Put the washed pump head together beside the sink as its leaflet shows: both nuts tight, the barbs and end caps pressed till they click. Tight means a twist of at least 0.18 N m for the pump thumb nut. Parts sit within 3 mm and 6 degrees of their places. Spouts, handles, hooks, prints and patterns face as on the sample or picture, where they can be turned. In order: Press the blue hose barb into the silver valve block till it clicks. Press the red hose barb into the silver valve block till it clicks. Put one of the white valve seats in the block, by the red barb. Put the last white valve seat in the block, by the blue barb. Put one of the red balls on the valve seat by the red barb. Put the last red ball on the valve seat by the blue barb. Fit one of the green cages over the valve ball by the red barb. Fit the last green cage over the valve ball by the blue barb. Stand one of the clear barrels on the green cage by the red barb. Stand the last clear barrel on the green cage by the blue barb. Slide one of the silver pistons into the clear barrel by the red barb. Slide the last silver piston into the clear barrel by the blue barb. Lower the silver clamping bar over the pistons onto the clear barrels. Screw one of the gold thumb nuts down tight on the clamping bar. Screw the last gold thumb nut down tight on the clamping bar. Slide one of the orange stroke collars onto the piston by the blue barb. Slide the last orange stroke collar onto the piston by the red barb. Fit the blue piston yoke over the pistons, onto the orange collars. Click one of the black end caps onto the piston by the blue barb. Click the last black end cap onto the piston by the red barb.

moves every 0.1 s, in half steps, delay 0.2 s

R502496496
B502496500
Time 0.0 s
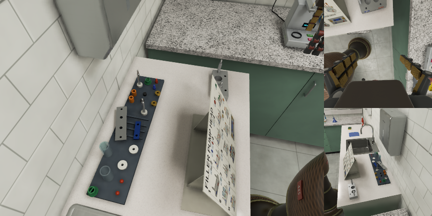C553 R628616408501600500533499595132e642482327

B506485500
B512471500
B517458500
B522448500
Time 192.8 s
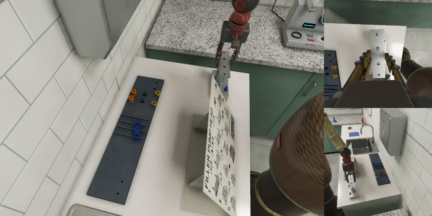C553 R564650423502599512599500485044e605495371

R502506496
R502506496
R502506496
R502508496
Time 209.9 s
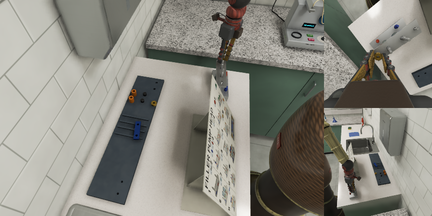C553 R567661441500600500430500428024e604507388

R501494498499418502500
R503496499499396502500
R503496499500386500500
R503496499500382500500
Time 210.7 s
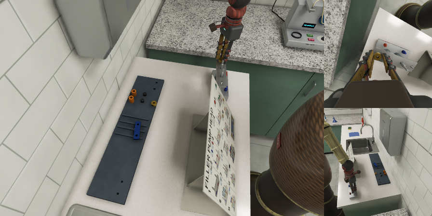C553 R567661440500600500534500406029e604508389

R501496498499384502500
R501498498499382502500
R501496498502382501500
R501496498502384501488
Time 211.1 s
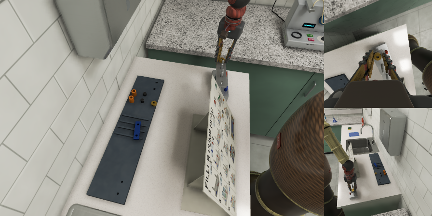C553 R567661441500600500595500469029e604508389

R499496497500396500500
R499496497500414500500
R501498498500448500500
hold
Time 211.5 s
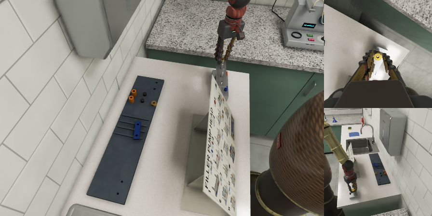C553 R567661441500600500593500536029e604508389

hold
hold
hold
hold
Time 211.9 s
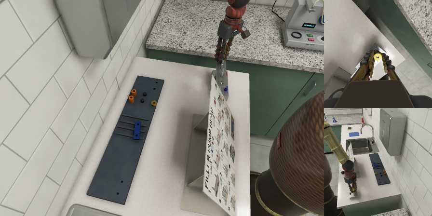C553 R567661441500600500582500557024e604508389

R502496496500532500504
R502496496500566500500
R504496497500594500500
R504496496500608500500
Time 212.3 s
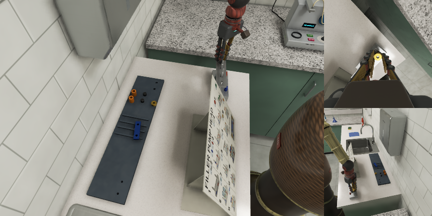C553 R567661441500600500586500551024e604508389

R503496495500616500500
R503496495500618500500
R503496495500618500500
R503496495500616500500
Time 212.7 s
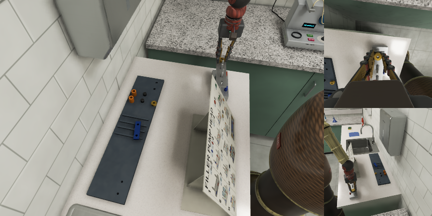C553 R567661441500600500598500482024e604508389

R503496495500616500500
R501496494498618499500
R501496494498618499500
R501496494498618499500
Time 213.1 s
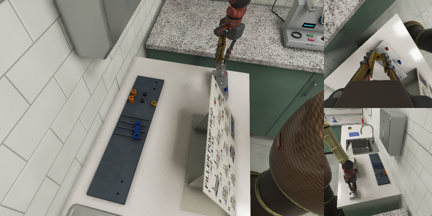C553 R567661441500600500555501417024e604508388

R501496494498618499500
R500496496498614499500
R500496496498596499500
R500496496498574499510
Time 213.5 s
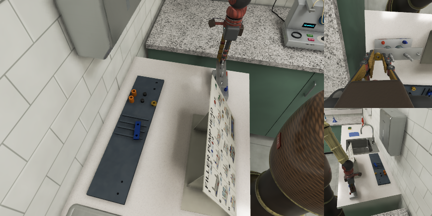C553 R567661441500600501476500403024e604508388

R500496496500542500505
R500496496500510500500
R500496496500476500500
R501496498499448502500
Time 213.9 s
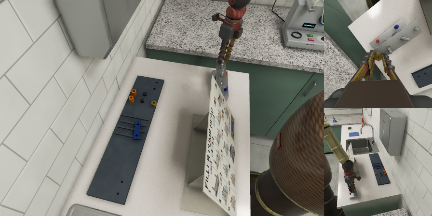C553 R567661440500600501430501428025e604508388

R503496499499418502500
R503496499500396500500
R503496499500386500500
R501496498500384500500
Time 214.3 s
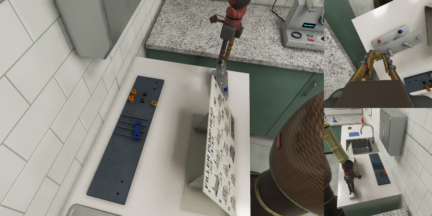C553 R567661440500600500456500410029e604508388

R503496499500384500500
R504496497500384500500
R503496499500384500500
R501496498500382500500
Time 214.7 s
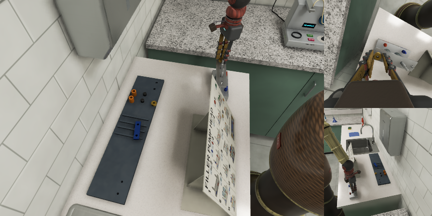C553 R567661441500600500534500406029e604508388

R501496498499382502500
R501498498499384502500
R501498498502384501500
R501496498502386501488
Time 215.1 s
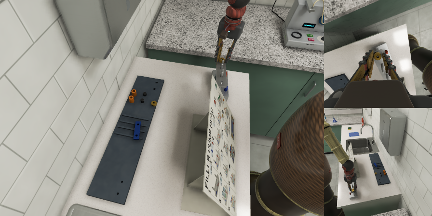C553 R567661441500600500592500460029e604508389

R501494498500396500500
R501496498500414500500
R501498498500448500500
hold
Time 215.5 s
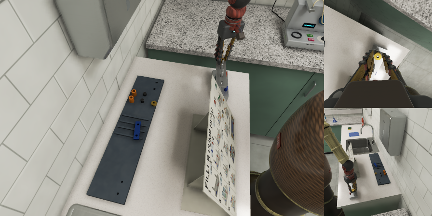C553 R567661441500600500594500535029e604508389

hold
hold
hold
hold
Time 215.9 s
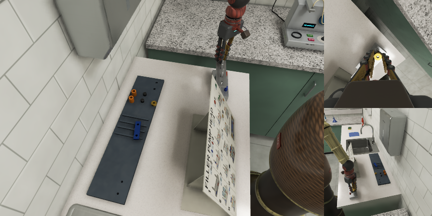C553 R567661441500600500583500556024e604508389

R502496496500532500504
R502496496500566500500
R504496497500594500500
R504496497500606500500
